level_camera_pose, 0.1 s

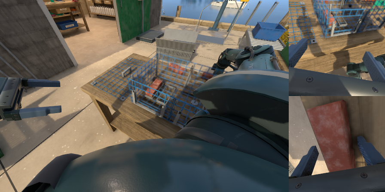R 527 468 617, 14 96 24, -50 28 -82, 78. L -274 228 208, 77 44 46, 51 2 -86, 110. Base. Head -38 48. Camera 497, 0 74 67, 100 0 0
R632617404514596524450528418078 L431557302577544546551502414110 B500500500 E500500

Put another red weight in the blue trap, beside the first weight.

R632617404514596524450528418040
